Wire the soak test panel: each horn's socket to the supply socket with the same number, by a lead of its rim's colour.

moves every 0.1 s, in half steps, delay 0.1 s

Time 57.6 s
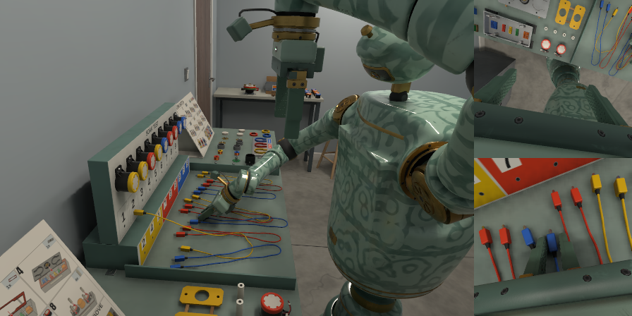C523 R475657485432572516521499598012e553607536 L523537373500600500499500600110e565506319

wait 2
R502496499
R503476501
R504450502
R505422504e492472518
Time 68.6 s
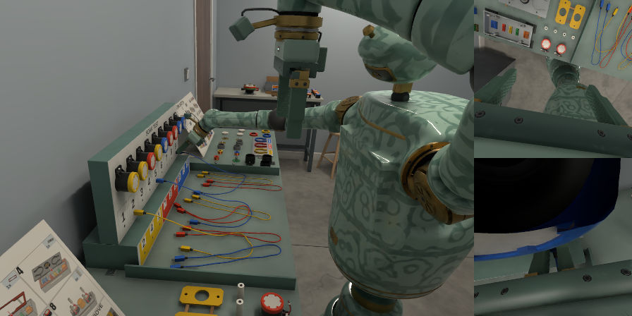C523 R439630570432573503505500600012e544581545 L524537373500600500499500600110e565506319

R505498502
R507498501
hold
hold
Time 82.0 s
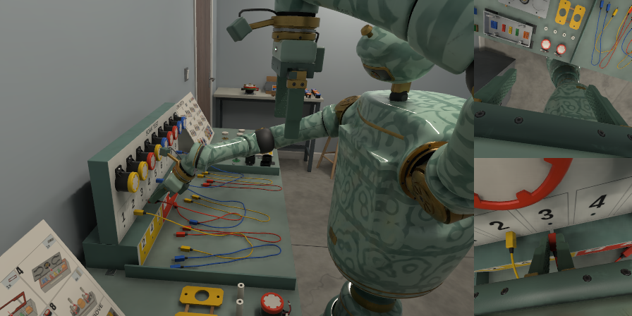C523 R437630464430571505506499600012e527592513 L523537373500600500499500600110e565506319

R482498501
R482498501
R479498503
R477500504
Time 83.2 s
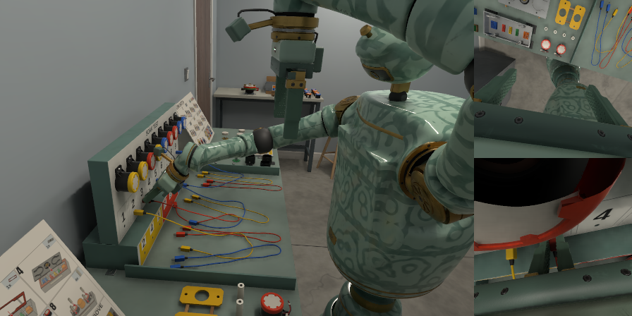C523 R433630464430571505505499600012e526591511 L523537372500600500499500600110e565506319

hold
R501498502501500502510
R501498502501500502509
R506498499500500500494
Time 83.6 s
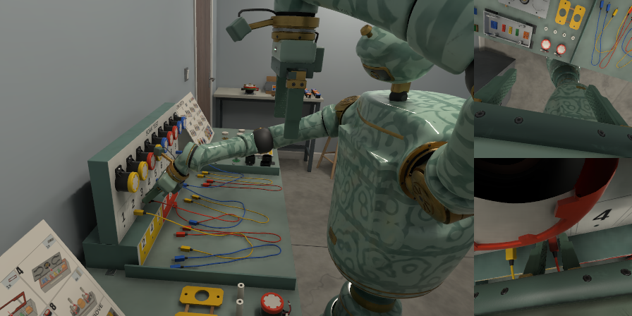C523 R434629464429571505505499600021e526591511 L523537373500600500499500600110e565506319

R521486497
R542474497
R572480498500502500500
R591496499500506500500e526518542
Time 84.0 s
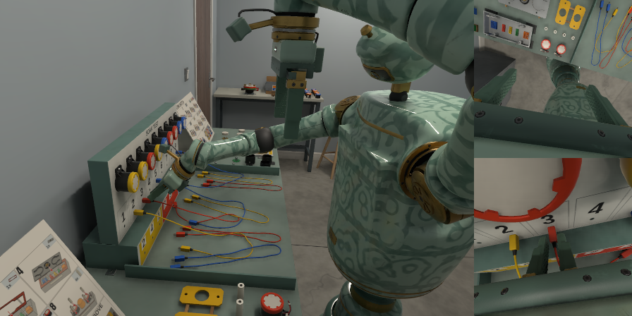C523 R442626464430571505506499600016e528593516 L523537373500600500499500600110e565506319

R581514509500516500500
R560526521500528500500
R538532527499536498500
R523532528499538498500
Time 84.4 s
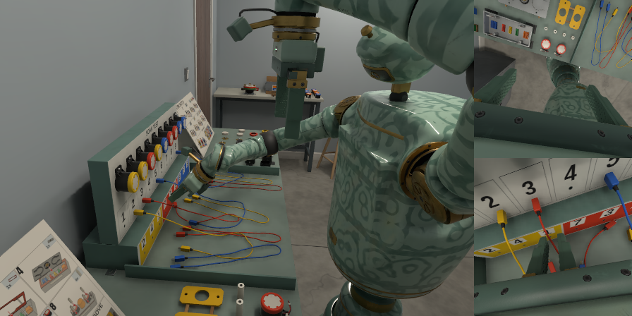C523 R455630467431571517523499597016e533598519 L523537373500600500499500600110e565507319

R517530530500538500500
R518530531500536500500
R518532531502536499500
R518530531502538499500
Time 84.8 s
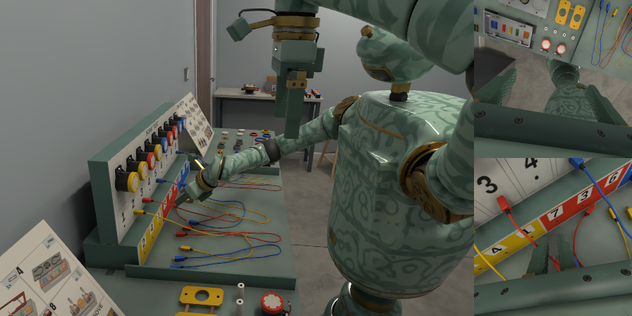C523 R459637474438571534547499588016e534604514 L523537373500600500499500600110e565506319

R519530529500538500500e506520474
R518528527500534500500
R514522524500528500500
R512518516500522500500
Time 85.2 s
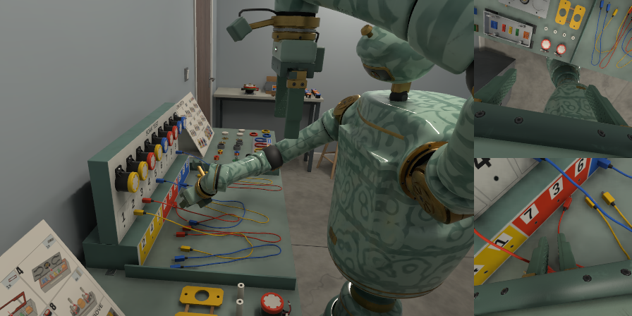C523 R462643479449571548567498574016e536608509 L523537373500600500499500600110e565506319

R505508509
hold
R503498501500500500500
R503500501
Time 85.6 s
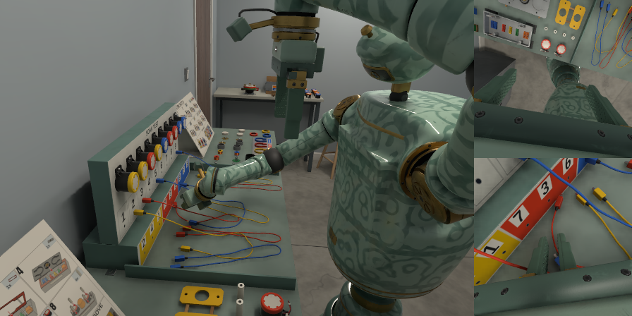C523 R463644481451571551571498570016e536609508 L523537373500600500499500600110e565506319

R499502503
R485510513
R472520527
R459530542
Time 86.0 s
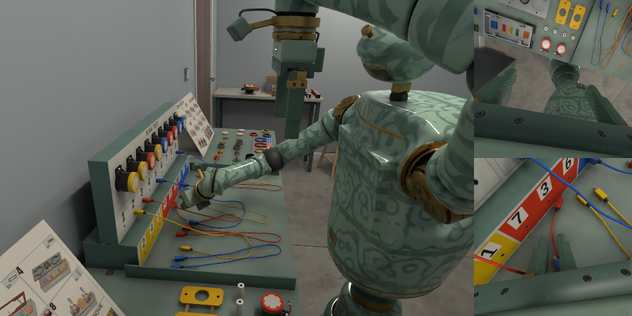C523 R460646483451571551571498570016e535608509 L523537372500600500499500600110e565506319

R453536547
R462538538
R477534524498500501500
R490530510e496496500
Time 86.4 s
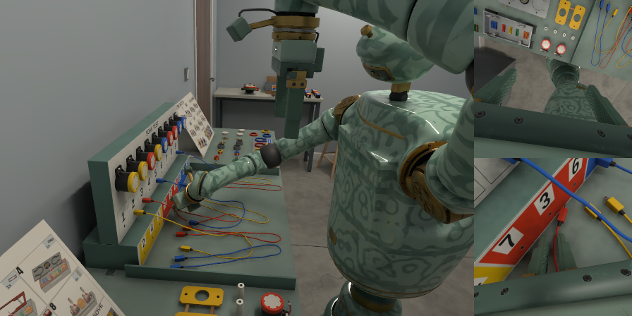C523 R452654491451571551571498570016e534605510 L523537373500600500499500600110e565506319

R498522504
R500512500
hold
hold
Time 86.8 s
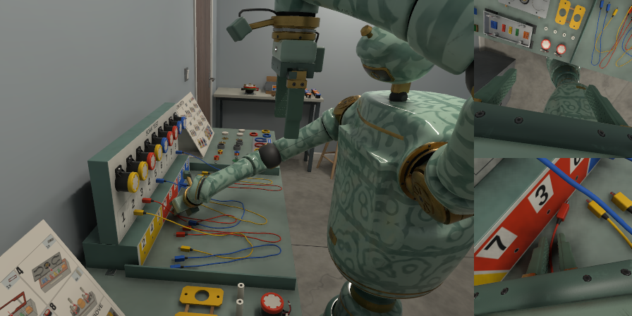C523 R452657491451571551571499570016e533605510 L523537373500600500499500600110e565506319

R500502500499500498484
hold
hold
hold
R503502501500498500500
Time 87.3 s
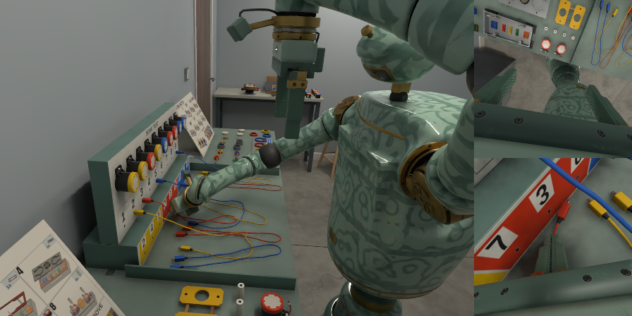C523 R451657491451571551571499570000e533605509 L523537373500600500499500600110e565507319

R509500500500492500500
R515500498500486500500
R520498495500482500500
R521498493502480499500
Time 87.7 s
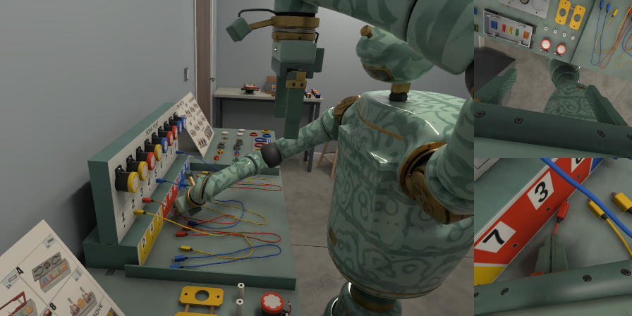C523 R454657491447571546565499576000e536606514 L523537373500600500499500600110e565507319

R521496493501480497500
R519496494499480498500
R519496496498478501500
R518498499500478500500
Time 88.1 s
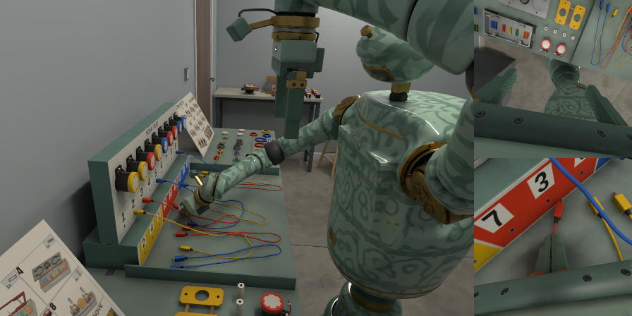C523 R458656489441571537553499585000e539605522 L523537373500600500499500600110e565507319

R518500499500480500500
R516500500500480500500
R516498500500480500500e513484534
R516498500500480500500
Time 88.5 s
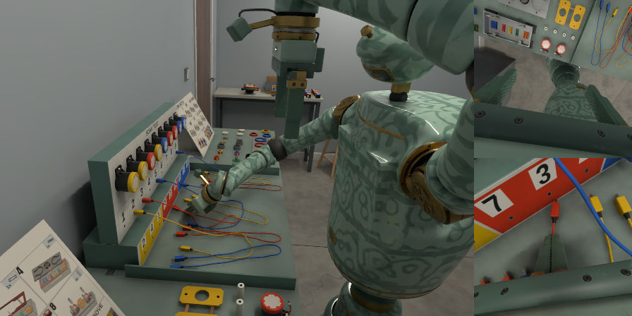C523 R461656489436571528539499592000e543603529 L523537373500600500499500600110e565507319

R516498500500480500500
R517500502500478500500
R518500504500478500500
R520500503499480498500
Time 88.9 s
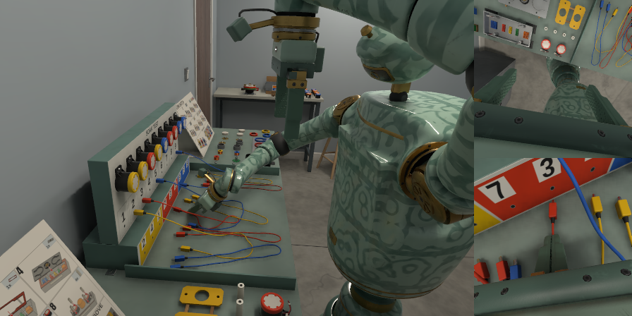C523 R465656490432571518525499597000e546601535 L523537373500600500499500600110e565506319

R523500503499480498500
R521498504500480500500
R522498506500480500500
R519500505500482500514
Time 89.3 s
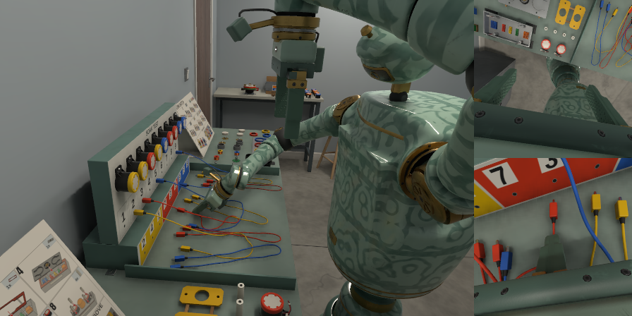C523 R469656491431572507509499600000e550598542 L523537373500600500499500600110e565506319

R513500502
R505500502500496500500
hold
R500496500
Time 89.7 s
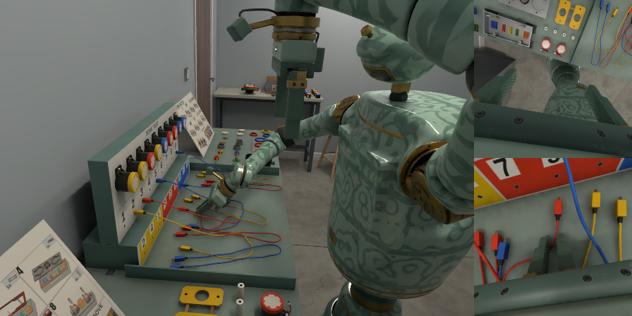C523 R470656491431572505506499600014e552597544 L523537373500600500499500600110e565506319

R502476499
R504454500500504500505
R512440498500514500500e493482504
R523440496500524500505e489490497
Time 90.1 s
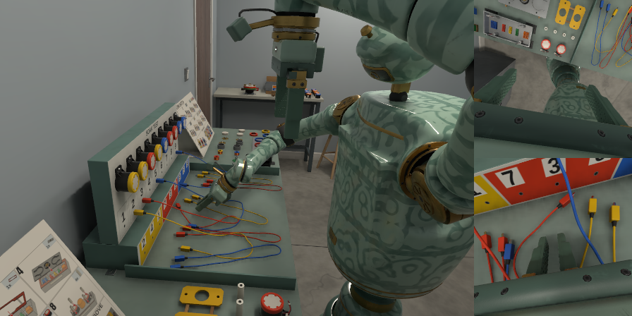C523 R472647491431572509512499599021e551594545 L523537373500600500499500600110e565506319

R525452495500524500500
R519468496500518500500
R511484499500510500500
hold
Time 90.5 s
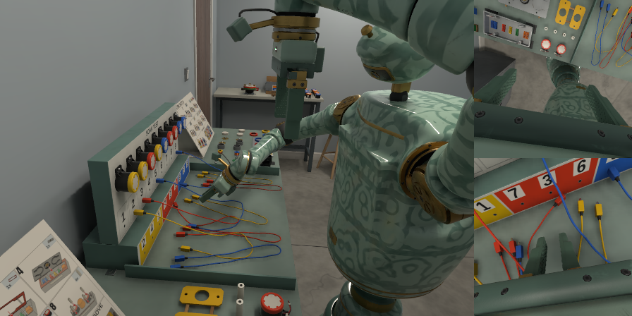C523 R475641490432572516523499597021e550594543 L523537373500600500499500600110e565506319

hold
hold
R502496515500506500500
R505492534500510500500
R506490552501514502500
